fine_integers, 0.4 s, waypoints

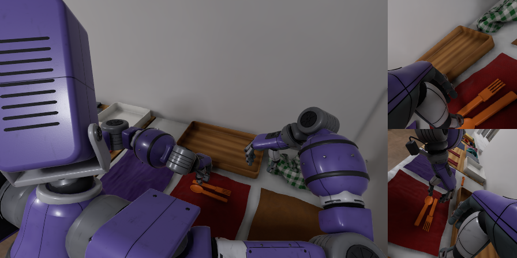R 475 -308 973, 0 0 -100, 17 99 0, 45, tips 15 17 124, 21 76 126, 4 77 125, -12 77 122. L 446 -124 854, 3 0 -100, -99 10 -3, 30, tips 15 -24 125, 21 -69 125, 4 -69 126, -12 -70 121. Base. Camera -10 -309 1468, 71 34 -61, 41 -91 -3
47470,-30782,97279,-2689,-31258,-11,4524,1500,1667,12449,2099,7648,12563,404,7734,12538,-1239,7745,12178,44597,-12356,85395,-20860,23148,-299,2983,1465,-2440,12474,2130,-6934,12532,399,-6913,12551,-1236,-7004,12126,0,0,0

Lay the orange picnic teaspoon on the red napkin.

47476,-30767,97333,-2690,-31266,2,4526,1504,1641,12452,2096,7656,12564,406,7742,12541,-1243,7782,12173,50449,1831,87604,-21040,22993,-322,2995,1477,-2418,12476,2126,-6950,12604,403,-6899,12548,-1233,-7011,12123,-4,-15,-1
